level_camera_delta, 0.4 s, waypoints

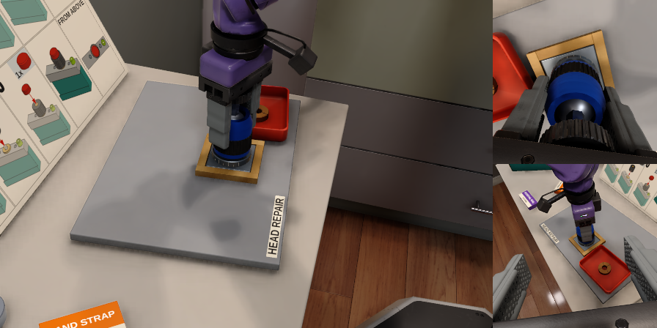R 171 260 850, -54 50 -68, -79 -2 62, 94. L 13 495 677, 0 100 0, -59 0 -81, 51. Base. Camera 570, 4 64 77, 100 -6 0

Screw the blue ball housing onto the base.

R500500500 L500501500500615500490 B500500500
